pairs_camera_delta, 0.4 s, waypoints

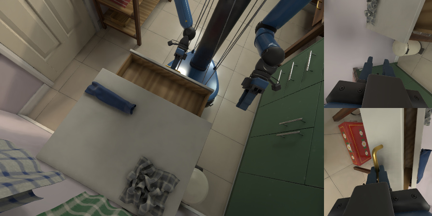R 69 -251 944, -42 86 29, -18 24 -95, 10. L 343 -8 634, -43 88 22, 15 -17 97, 29. Base. Camera 1521, 8 -30 -95

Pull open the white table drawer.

R: position x=+7 y=-15 z=+7 rotation rx=+2.9 ry=+1.5 rz=-0.5 grip=-10 | L: position x=+1 y=-1 z=+0 rotation rx=+0.0 ry=+0.0 rz=+0.0 | base forward=+0 left=+0 turn_left=+0.0
